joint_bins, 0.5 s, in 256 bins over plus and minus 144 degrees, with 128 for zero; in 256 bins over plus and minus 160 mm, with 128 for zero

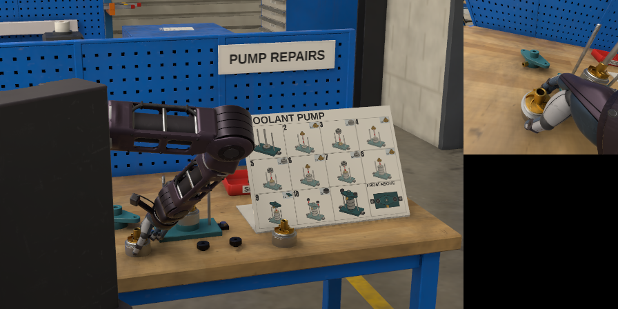R joints 93 128 -143 116 -19 -10 132, 216 -440 21, 36 35 -86, 70 -72 0, 56, tips 13 4 105, 19 73 105, 5 73 105, -8 34 56, -18 33 50. Torso joints 677. Base. Camera -1015 493 712, 67 -68 -30, -71 -70 0

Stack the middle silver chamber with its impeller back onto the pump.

128 128 128 128 128 129 128 121 129 147 126 127 120 127 127 120 126 128 128 126 129 128 126 128 128 128 128
